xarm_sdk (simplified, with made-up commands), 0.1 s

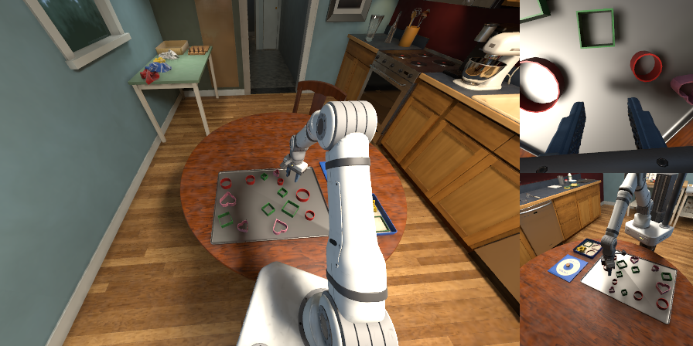R 603 207 825, 0 -1 -100, 43 90 0, 43. Base. Camera -2 176 1517, 62 22 -75, 33 -94 0
arm.set_servo_cartesian([603.2, 207.0, 824.7, -179.7, 0.3, 154.7])
arm.set_gripper_position(330)
base.move(0.0, 0.0, 0.0)

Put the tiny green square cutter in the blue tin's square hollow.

arm.set_servo_cartesian([603.6, 264.3, 820.4, -179.7, 0.1, 155.5])
base.move(0.2, 0.0, 0.0)
